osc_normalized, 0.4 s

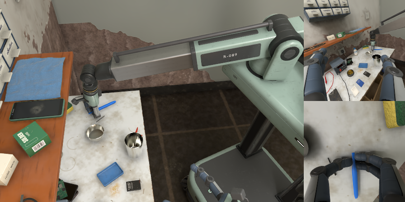R 682 -464 -2, 10 -4 -99, 17 -98 6, 4, tips 0 -12 128, 12 8 130, -12 10 129. L 572 106 313, 52 -85 -9, -83 -47 -30, 126, tips 0 75 145, 12 -74 147, -12 -74 147. Camera 748 283 902, -29 -59 -76, -90 43 1

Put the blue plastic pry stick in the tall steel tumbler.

[-0.002, -0.002, 0.141, 0.000, 0.000, 0.000, 1.00, 0.000, 0.008, -0.002, 0.000, -0.007, 0.000, 0.000, -0.007, -0.001, 0.000, 0.000, 0.000, 0.000, 0.000, 0.000, -1.00, 0.000, 0.000, 0.000, 0.000, 0.000, 0.000, 0.000, 0.000, 0.000]
